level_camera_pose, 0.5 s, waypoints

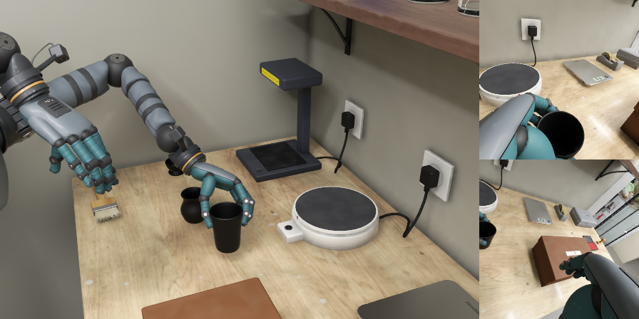R -272 380 697, 0 100 0, 90 0 -43, 96, tips 15 -12 123, 21 106 124, 4 106 125, -13 107 122, -28 104 102. L -48 581 842, 8 72 -69, -99 0 -12, 56, tips 16 -11 124, 21 -81 125, 4 -82 125, -13 -79 121, -27 -77 109. Camera 1561, -2 46 89, 100 4 0
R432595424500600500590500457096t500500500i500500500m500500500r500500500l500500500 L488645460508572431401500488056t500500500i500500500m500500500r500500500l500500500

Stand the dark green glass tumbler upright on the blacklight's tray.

L489636465513572432402500481041t501476497i500513499m500508499r501503500
